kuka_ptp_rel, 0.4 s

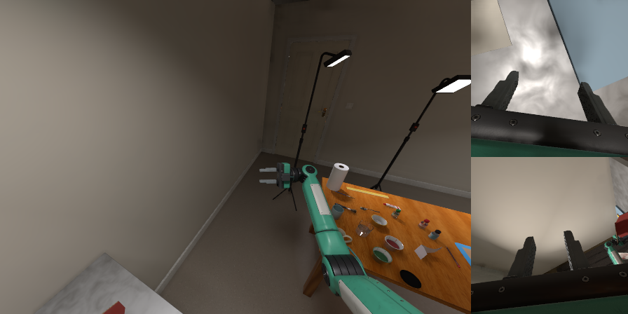R joints 38 15 1 70 102 -92 44, 694 -192 1303, 7 100 -1, -43 3 -90, 40. L joints -40 11 63 97 30 -78 58, 6 705 948, -6 21 -98, 91 41 3, 84. Torso joints 939. Base. Camera 142 -9 1752, 85 -9 -52, -11 -99 0

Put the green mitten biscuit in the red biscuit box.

R: PTP_REL {A1 0.02, A2 0.02, A3 0.02, A4 0.14, A5 0.02, A6 0.01, A7 0.15}
L: PTP_REL {A1 7.38, A2 11.64, A3 2.37, A4 -18.82, A5 -3.30, A6 -0.54, A7 8.53}
L: GRIP(87.6)
SET_torso({t1 -1.0})
